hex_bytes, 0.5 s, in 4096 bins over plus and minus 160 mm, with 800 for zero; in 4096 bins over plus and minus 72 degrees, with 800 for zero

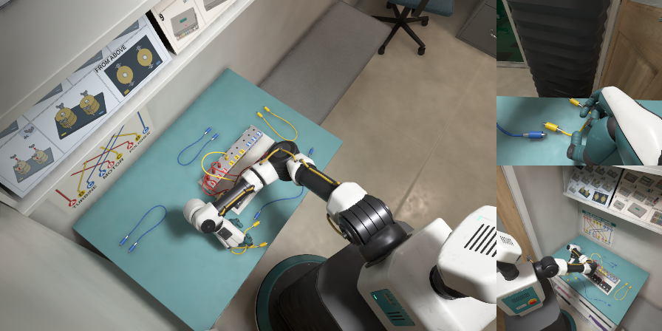R 52 1229 300, 43 85 31, 58 0 -81, 14, tips 17 27 107, 17 67 108, 7 44 74, -10 40 66, -21 39 60. Base. Camera 1272, 5 91 41, 100 -5 0

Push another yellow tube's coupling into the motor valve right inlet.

95E802B1B7BE7EE878DA2800800800800800800800800800800800800800800800800800800
